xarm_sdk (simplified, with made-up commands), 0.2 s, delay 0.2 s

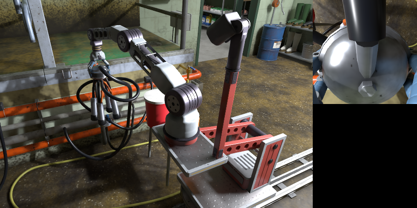R 532 -723 885, 3 2 -100, 100 1 3, 102, tips 20 -59 147, 18 59 147, -18 57 147, -18 -55 147. Base. Camera 793 745 1462, -37 -79 -50, -91 42 0
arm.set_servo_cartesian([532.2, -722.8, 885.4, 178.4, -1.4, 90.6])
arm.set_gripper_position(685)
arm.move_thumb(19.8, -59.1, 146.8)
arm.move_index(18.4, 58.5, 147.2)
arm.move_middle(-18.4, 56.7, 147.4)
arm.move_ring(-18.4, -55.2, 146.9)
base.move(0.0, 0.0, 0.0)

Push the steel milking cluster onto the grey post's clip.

arm.set_servo_cartesian([534.6, -723.9, 880.5, 176.3, -1.0, 91.2])
arm.set_gripper_position(585)
arm.move_thumb(18.4, -21.3, 145.4)
arm.move_index(18.4, 5.2, 143.0)
arm.move_middle(-18.4, 4.7, 142.2)
arm.move_ring(-18.4, 1.0, 134.9)
